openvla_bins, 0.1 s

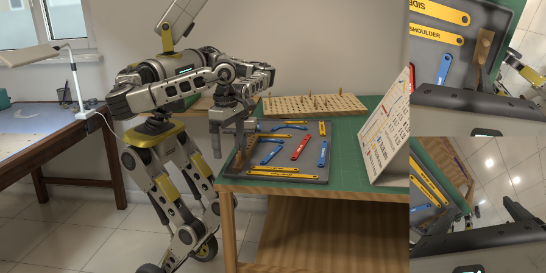R 69 27 1079, 9 94 34, -57 33 -75, 110. L 126 53 1338, 9 93 34, -95 -3 31, 9. Base. Camera 564, -9 -94 -34

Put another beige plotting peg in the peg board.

128 128 128 128 128 128 255 127 119 125 128 128 128 0 128 128 128
